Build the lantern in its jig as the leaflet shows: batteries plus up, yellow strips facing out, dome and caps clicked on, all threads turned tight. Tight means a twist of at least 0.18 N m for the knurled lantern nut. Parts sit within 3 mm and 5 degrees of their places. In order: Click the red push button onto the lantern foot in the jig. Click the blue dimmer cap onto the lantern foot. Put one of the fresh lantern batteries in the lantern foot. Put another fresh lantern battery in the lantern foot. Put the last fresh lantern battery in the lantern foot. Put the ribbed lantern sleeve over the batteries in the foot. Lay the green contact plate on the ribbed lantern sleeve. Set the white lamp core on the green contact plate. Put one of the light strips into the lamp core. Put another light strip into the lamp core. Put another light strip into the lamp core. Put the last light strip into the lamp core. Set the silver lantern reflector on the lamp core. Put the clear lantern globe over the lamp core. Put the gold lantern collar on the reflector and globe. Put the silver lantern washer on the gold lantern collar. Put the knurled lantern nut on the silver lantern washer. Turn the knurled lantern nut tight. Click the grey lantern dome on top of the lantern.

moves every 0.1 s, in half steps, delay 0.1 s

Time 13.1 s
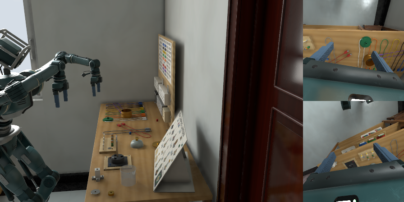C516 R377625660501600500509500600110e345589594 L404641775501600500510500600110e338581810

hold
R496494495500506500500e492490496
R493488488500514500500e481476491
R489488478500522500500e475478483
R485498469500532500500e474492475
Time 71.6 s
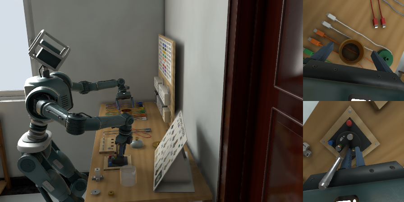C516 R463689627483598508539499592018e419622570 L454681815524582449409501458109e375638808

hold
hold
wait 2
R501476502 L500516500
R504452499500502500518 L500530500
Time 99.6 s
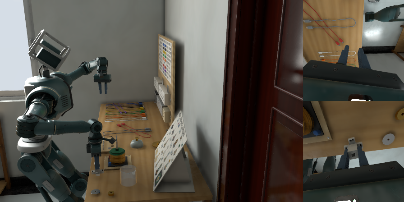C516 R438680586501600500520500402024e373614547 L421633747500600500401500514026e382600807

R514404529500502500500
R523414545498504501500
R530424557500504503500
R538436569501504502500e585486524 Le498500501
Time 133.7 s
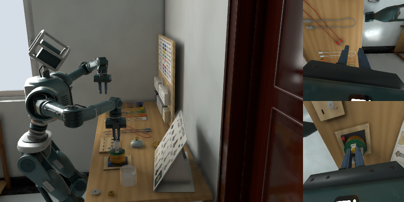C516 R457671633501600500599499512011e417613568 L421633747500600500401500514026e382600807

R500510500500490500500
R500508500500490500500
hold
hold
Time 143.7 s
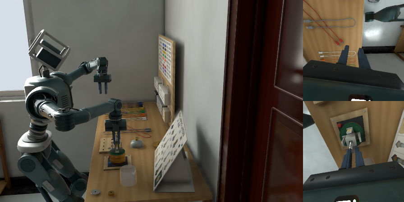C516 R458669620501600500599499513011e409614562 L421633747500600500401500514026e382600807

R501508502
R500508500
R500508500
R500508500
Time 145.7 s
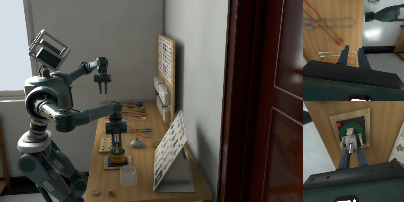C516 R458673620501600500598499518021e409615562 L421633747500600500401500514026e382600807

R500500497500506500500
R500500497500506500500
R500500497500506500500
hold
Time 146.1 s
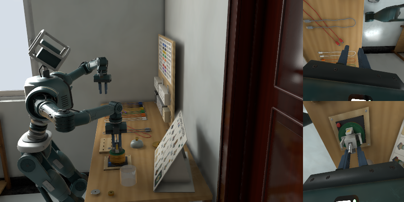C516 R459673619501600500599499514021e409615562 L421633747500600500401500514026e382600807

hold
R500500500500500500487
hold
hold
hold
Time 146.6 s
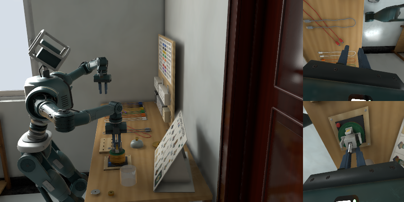C516 R459673619501600500599499513011e409615562 L421633747500600500401500514026e382600807

hold
R500500500500500500496
hold
R500500500497506500500
R501500502494512499500
R500500503492512499500e510490507 Le500500500
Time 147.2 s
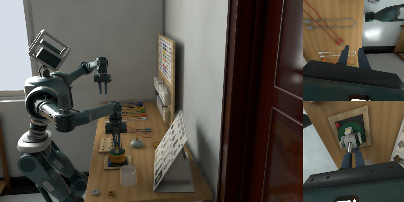C516 R459673620501600497600499507011e410615562 L421633747500600500401500514026e382600807

R500500503494512499500
R498498501497508500500
hold
R500500500
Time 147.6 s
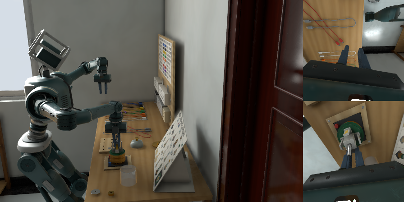C516 R458673620501600495600499503011e411613563 L421633747500600500401500514026e382600807

R501500502500500500510
hold
R500500500
hold
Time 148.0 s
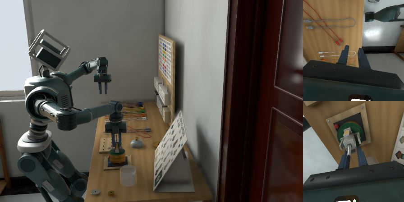C516 R459673620501600495600499503021e411614563 L421633747500600500401500514026e382600807

hold
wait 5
R500500500503498500500
R500500500506496501500
R500500500507496500500
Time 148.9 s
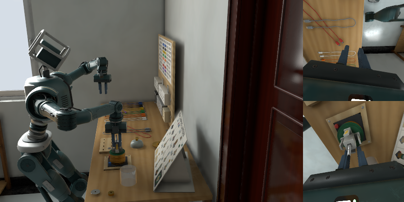C516 R458673620501600497600499504021e410614562 L421633747500600500401500514026e382600807

R500500500507498500500
R500500500
hold
hold
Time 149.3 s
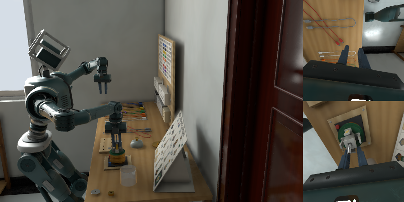C516 R459673620501600500600499505021e409614562 L421633747500600500401500514026e382600807

R500500500500498500487
hold
R500500500500500500500
hold
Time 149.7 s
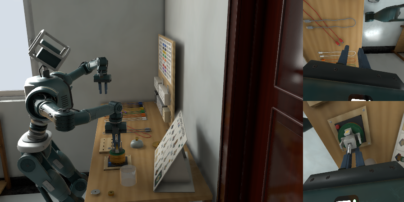C516 R459673620501600500600499506011e409614562 L421633747500600500401500514026e382600807

hold
R500500500500500500496
hold
hold
hold
R501500502500496500500
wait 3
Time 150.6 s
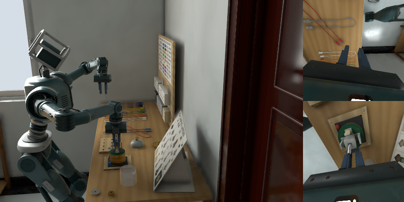C516 R459673620501600500600499508011e409614562 L421633747500600500401500514026e382600807

hold
R502500499
hold
hold
R500500500500500500510
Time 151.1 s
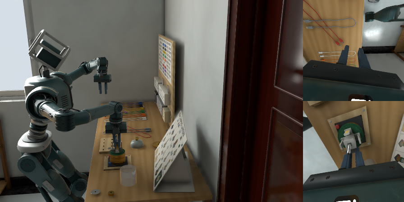C516 R459673620501600500600499508012e409614562 L421633747500600500401500514026e382600807

hold
hold
hold
hold
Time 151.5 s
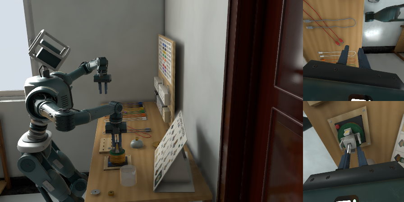C516 R459673620501600500600499508021e409614562 L421633747500600500401500514026e382600807

hold
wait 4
R500478497
R502458489500500500537
R497468455
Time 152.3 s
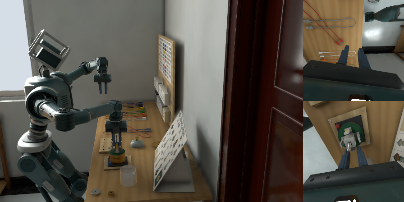C516 R459667618501600500600499508027e409613561 L421633747500600500401500514026e382600807

R492494419500498500500
R482520404500496500500
R473538406500496500500
R468544409498496501500
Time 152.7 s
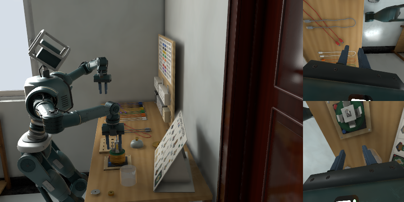C516 R455671600501600500600499510058e395614553 L421633747500600500401500514026e382600807

R468544409498496501500
R468544407500496500500
R468544407500496500500
R468544409500496500500
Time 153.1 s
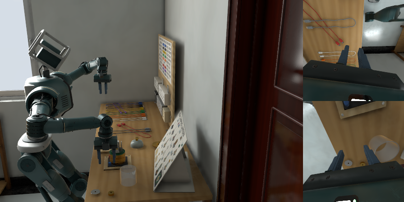C516 R448682577501600500599499514058e379615548 L421633747500600500401500514026e382600807

R468544409500494500500
R470544408
R472542414500496500500
R478540437
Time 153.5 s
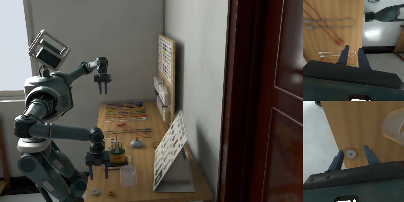C516 R441692558501600500599499517058e369615547 L421633747500600500401500514026e382600807

R487534462
R494520482
hold
hold
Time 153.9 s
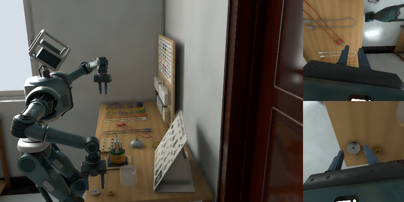C516 R440695554501600500599499517058e369615547 L421633747500600500401500514026e382600807

hold
hold
hold
R501500502
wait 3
R500514500
R499526498
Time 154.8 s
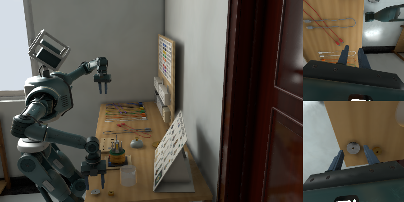C516 R440695554501600500599499517058e369615547 L421633747500600500401500514026e382600807

R499526498
R499520498
R500510500
hold
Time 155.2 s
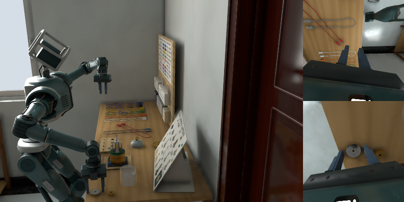C516 R440701554501600500599499517058e370615547 L421633747500600500401500514026e382600807

hold
R500500500500500500478
hold
hold
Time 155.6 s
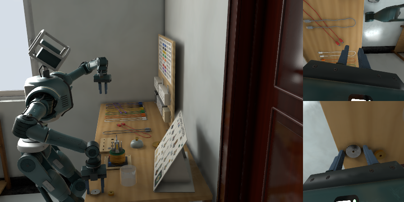C516 R440701554501600500599499517046e371615547 L421633747500600500401500514026e382600807

hold
hold
hold
R500500500500500500494
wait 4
R503478510
R507456527
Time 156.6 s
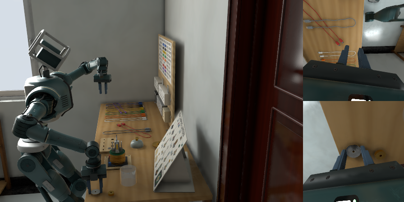C516 R440699555501600500599499517041e370615547 L421633747500600500401500514026e382600807

R514444552
R519442576500502500500
R521442586
R522444588501502502500
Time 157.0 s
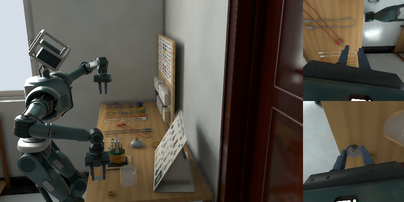C516 R444685572501600500599499516041e373615547 L421633747500600500401500514026e382600807

R522444588
R522442588500502500500
R521442586e557494513 Le500502500
R521444586
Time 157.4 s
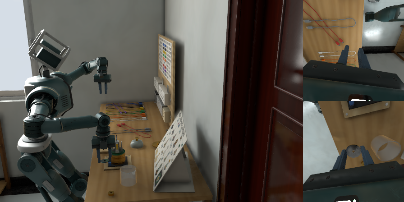C516 R448674589501600500599499515041e384615549 L421633747500600500401500514026e382600807

R522442588
R522444588501502502500
R522442588
R522444588500502500500e570474538
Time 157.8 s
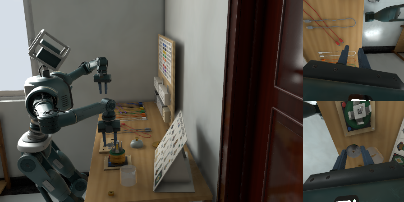C516 R453661609500600500599500514041e399612555 L421633747500600500401500514026e382600807

R522448588
R522456583502502499500
R514492557
R509526528
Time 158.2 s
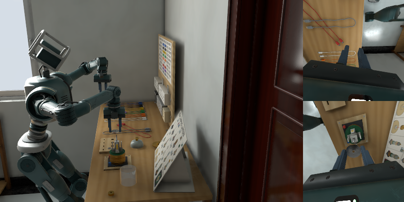C516 R457653625501600500599499512041e412608564 L421633747500600500401500514026e382601807

R504526509
R501510502500500500500
hold
hold
hold
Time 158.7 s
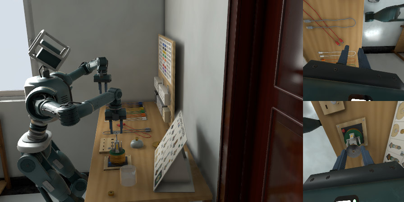C516 R458656627501600501599499512041e413609565 L421633747500600500401500514026e382601807

hold
hold
R499500498
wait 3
R500504500
R500508500
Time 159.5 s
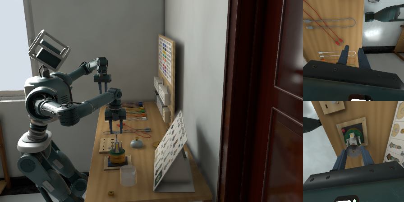C516 R458656626501600501599499512041e413609565 L421633747500600500401500514026e382601807

R500510500
R500510500
R500510500
R500510500
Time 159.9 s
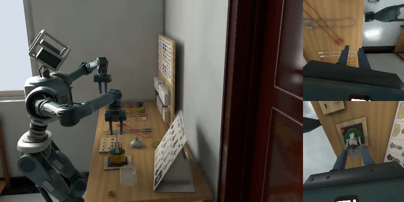C516 R458659626501600500599499512041e413610565 L421633747500600500401500514026e382601807

R500510500
R500510500
R500510500
R500510500
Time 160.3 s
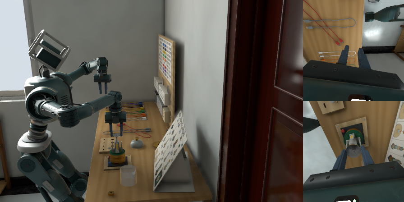C516 R458661626501600501599499512041e413611565 L421633747500600500401500514026e382601807

R500510500
R501510502
R501510502
R500510500
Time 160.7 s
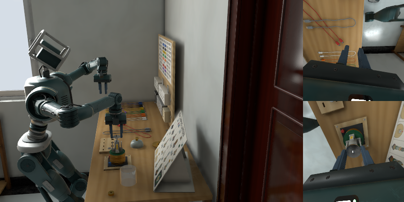C516 R458663627501600500599499512041e413611565 L421633747500600500401500514026e382601807

R500510500
R500510500
R500510500
R500510500
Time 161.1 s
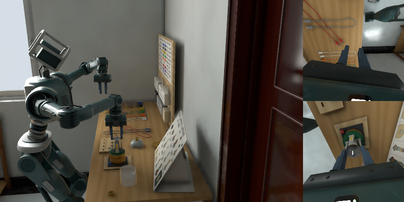C516 R458665627501600501599499512041e413612565 L421633747500600500401500514026e382601807

R500510500
R500510500
R500508500
R500504500
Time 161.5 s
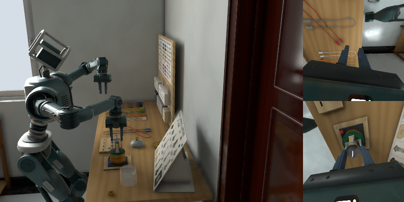C516 R458667627501600501599499512041e413613565 L421633747500600500401500514026e382601807

hold
hold
R500502500500500500510
hold
hold
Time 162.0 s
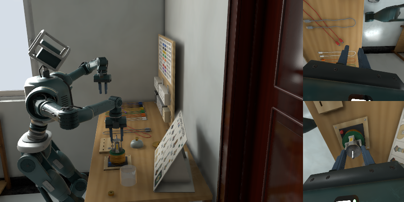C516 R458668627501600501599499512051e413613565 L421633747500600500401500514026e382601807

hold
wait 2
R502476499
R504458492500502500540
R514474462500512500540
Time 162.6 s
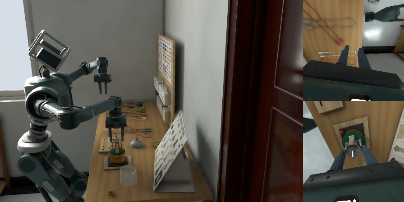C516 R458664626501600501599499512051e413612564 L421633747500600500401500514026e382601807

R527500428500520500540
R534516411500524500540
R535520410500526500539
R534522411500526500500e477502485
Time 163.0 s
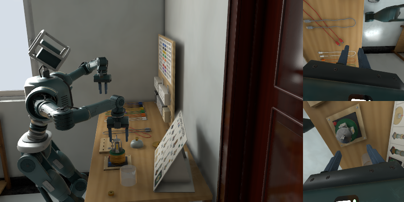C516 R465665608501600501600499494087e406613560 L421633747500600500401500514026e382601807

R532522409498524501500e482498489
R534520408497524500500
R535522410499526498500
R533530416499524498500
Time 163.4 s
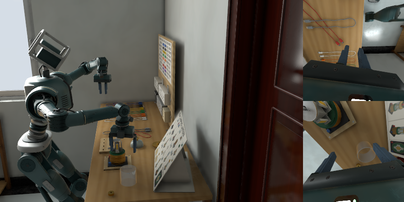C516 R471669591500600500598500478108e403614557 L421633747500600500401500514026e382600807

R528540427499520498500
R518544454500512500500
R507540480500506500500
R502524496
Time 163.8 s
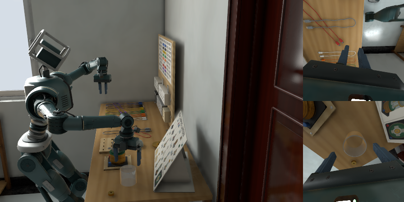C516 R477678577500600500594500466108e403616558 L421633747500600500401500514026e382600807

hold
hold
hold
hold
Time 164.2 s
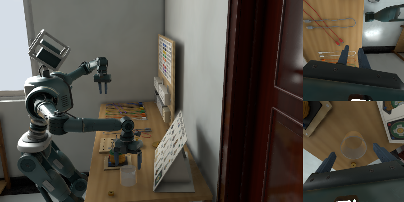C516 R477680577501600500594499466108e403616558 L421633747500600500401500514026e382600807

hold
R499516498
R499532498
R500536500
R500532500
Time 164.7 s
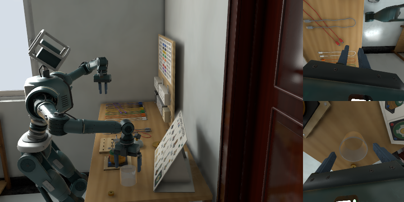C516 R477685577501600500594499466108e404618558 L421633747500600500401500514026e382600807

R500524500
R500516500
hold
hold
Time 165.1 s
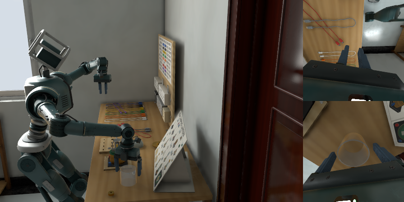C516 R476689577501600500594499466108e404619558 L421633747500600500401500514026e382600807

R500500500500500500465
hold
hold
hold
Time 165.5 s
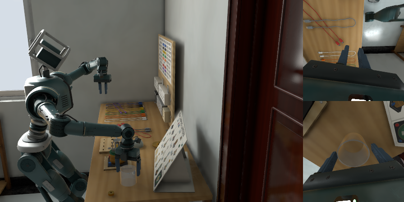C516 R477689577501600500594499466089e404619558 L421633747500600500401500514026e382600807

hold
hold
hold
R500500500500500500492
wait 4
R498474501
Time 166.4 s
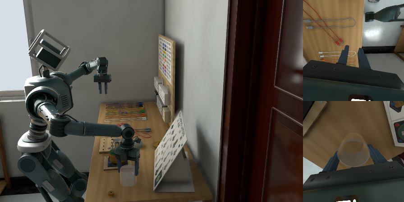C516 R477689577501600500594499466079e404619558 L421633747500600500401500514026e382600807

R498444504
R497416512
R492404523
R484406539
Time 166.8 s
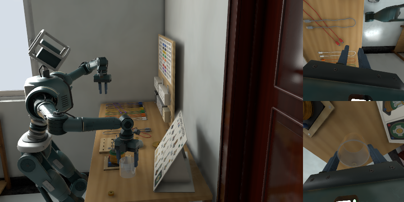C516 R475670581501600500594499465079e403615557 L421633747500600500401500514026e382600807

R479414555498502501500e502472503
R475426568
R471436579501502502500
R467444584501502502500
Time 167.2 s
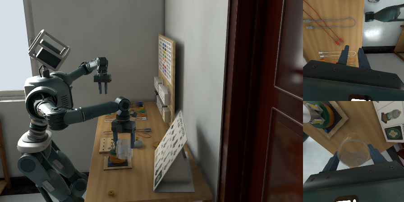C516 R470655594501600499593499464079e404610558 L421633747500600500401500514026e382600807

R467448587501504502500
R468450588
R467452587500502500500
R465456588500502500500
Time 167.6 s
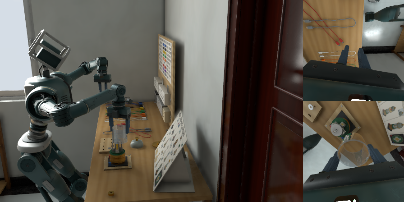C516 R463644613501600500592499462079e409606562 L421633747500600500401500514026e382600807

R467466584e531474529
R480498557
R490526527
R497526510
